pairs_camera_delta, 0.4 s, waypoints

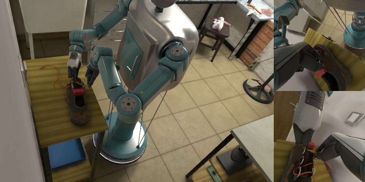R -315 -56 1108, -12 89 44, -11 43 -90, 0, tips 15 37 125, 16 54 126, 7 44 66. L -239 -39 1105, -34 87 37, 38 48 -79, 6, tips 15 -32 125, 15 -62 125, 7 -43 74. Base. Camera 1010, 23 -65 -73

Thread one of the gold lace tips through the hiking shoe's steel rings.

R: position x=+0 y=+0 z=+0 rotation rx=+0.0 ry=+0.1 rz=+0.0 thumb thumb_x=+0 thumb_y=+8 thumb_z=-2 index index_x=+1 index_y=-8 index_z=-2 middle middle_x=+0 middle_y=+0 middle_z=-1 | L: position x=+0 y=+0 z=+0 rotation rx=+0.1 ry=+0.0 rz=+0.0 thumb thumb_x=+0 thumb_y=+0 thumb_z=+0 index index_x=+0 index_y=+0 index_z=+0 middle middle_x=+0 middle_y=+0 middle_z=+0 | base forward=+0 left=+0 turn_left=+0.0
